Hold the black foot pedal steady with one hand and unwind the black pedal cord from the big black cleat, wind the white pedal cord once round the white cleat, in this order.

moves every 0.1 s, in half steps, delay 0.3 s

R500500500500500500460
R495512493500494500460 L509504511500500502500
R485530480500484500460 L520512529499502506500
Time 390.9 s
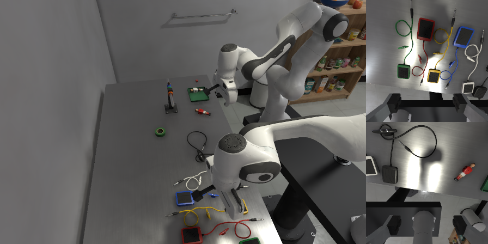C543 R551687489500600500466500594080e661597520 L534685349500600500466500594080e651607344

R474548466500474500500 L530518546499504508500
R469560459500466500460 L539522556497504510500
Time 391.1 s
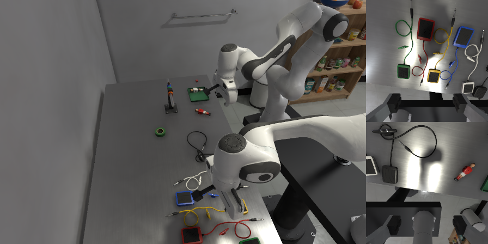C543 R551687489500600500466500594080e661597520 L534685350500600500466500594080e651607344

R466570453500462500471 L546526565496504512500
R463576448500458502500 L551530574498506514500
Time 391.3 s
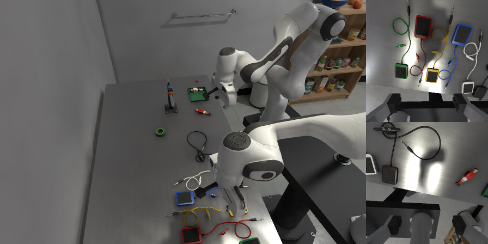C543 R549691486500600500458500591067e657596519 L537687354497600500467499594080e653605344

R459578446498456502500 L552532576498506514500
R461580446498456502500 L556532578496506514500
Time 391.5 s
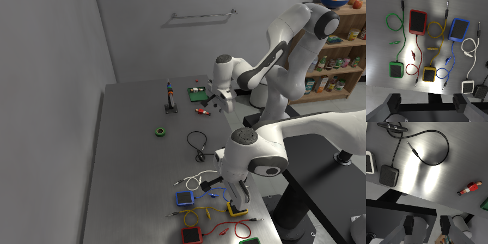C543 R545698481501600501446500584040e648594517 L541690360493600499469499595080e657603346

R461576448500458502500 L556532580496506514500
R464572451500460502500 L556532580496506514500
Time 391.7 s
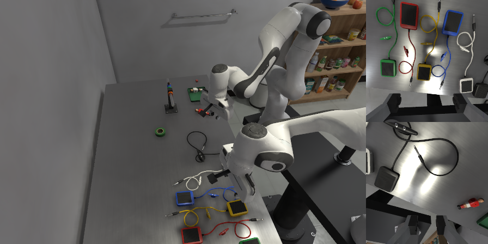C543 R541707475501600501432500574027e637593513 L547693369487599498471498596080e661601347

R471560458498468502500 L554532580496506514500
R478544469498476502500 L556534580496506514500
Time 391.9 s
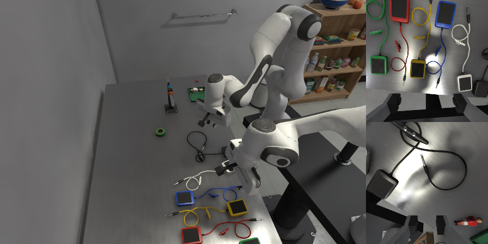C543 R536716469501600501421500561027e625594508 L553697378482598497473498596080e665599349

R485526480498484502500 L556532580496504514500
R493514489500492502500 L554532580496506514500
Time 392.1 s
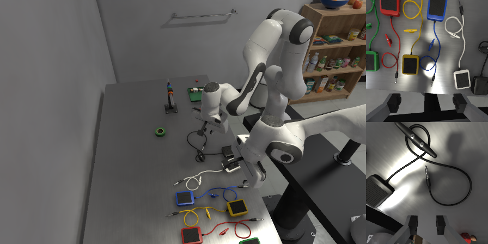C543 R533723464501600501413501549027e615596503 L560700387476597496475498597080e668598351

R496506497 L547534581496506512500
L541536582496504512500
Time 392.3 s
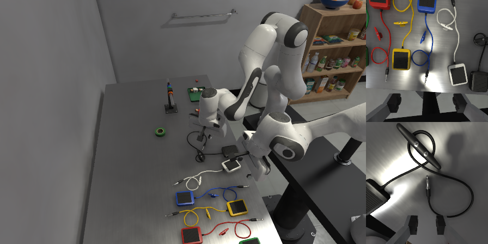C543 R530727461501600501409501541027e609599500 L566704396471596495477498597080e670598352

L529536585499504510500
L518536587499504508500
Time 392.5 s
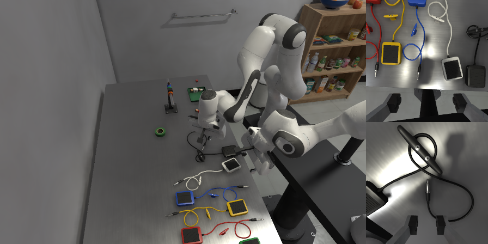C543 R530729460500600501408500540027e607599499 L572708405466594494479499598080e670598354

L504538587497504506500
R500500500 L496540588499504504500
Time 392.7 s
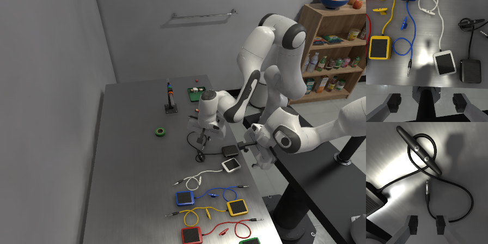C543 R530729460500600501408500540027e607600498 L576712414462592493480499598080e669599357

L490538585499502504500
L487534579499502504500
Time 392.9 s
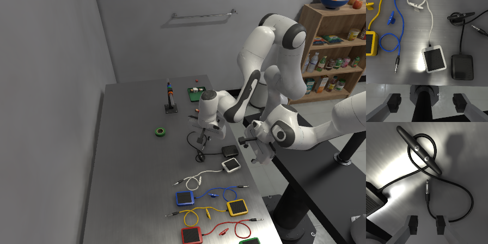C543 R530729460500600500408500540027e607600498 L577716424459591492481500598080e665601361

R500500500 L489528567499502504500
L489520549
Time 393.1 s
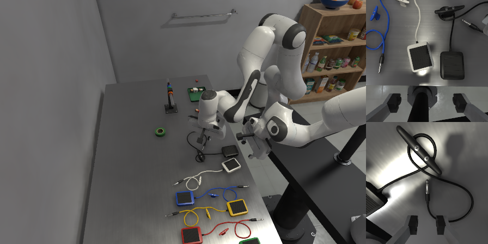C543 R530729460500600500408500540027e607600498 L577720434458590492482500598080e660605366

L491514533
L495508520
